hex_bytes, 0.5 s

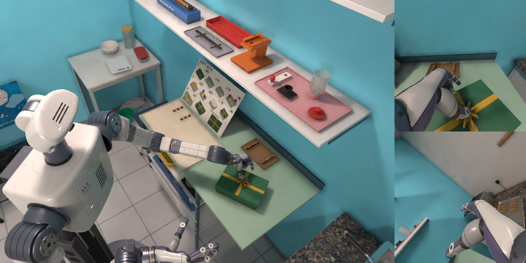R 14 820 346, 68 -3 74, 73 -8 -68, 96, tips 15 -12 123, 21 106 124, 4 106 125, -13 107 122, -28 104 102. L 253 1141 780, 44 83 -33, -63 2 -78, 41, tips 16 -8 125, 15 -86 126, 6 -44 74, -10 -40 66, -21 -39 60. Camera 1248, 1 74 68, 100 -1 0

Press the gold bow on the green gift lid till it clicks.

8008007FF80080080000080080080080080080080080080080080080080080080078C7FE8AD8007E08049187ED7F97FE800800800800800800800800800800800800
